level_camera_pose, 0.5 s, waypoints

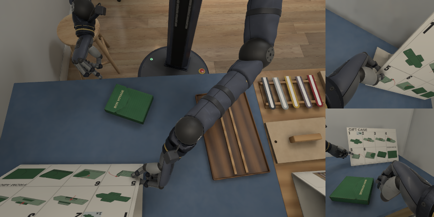R -215 594 352, 43 74 -51, -50 -27 -82, 0, tips 21 44 80, 18 48 125, 6 44 74, -10 40 66, -22 38 59. L -71 612 17, -89 45 -9, -32 -47 82, 0, tips 15 -39 124, 17 -52 126, 6 -45 63, -10 -43 56, -22 -42 51. Base. Camera 1501, 1 93 36, 100 -1 0
R446648338543574449450473418000t500500500i500500500m500500500r500500500l500500500 L482653254411545491468453582000t500500500i500500500m500500500r500500500l500500500 B500500500

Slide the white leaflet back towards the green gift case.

Rm500500501 L481653261412545485463453580000t504485495i502513495r500501500l501500500
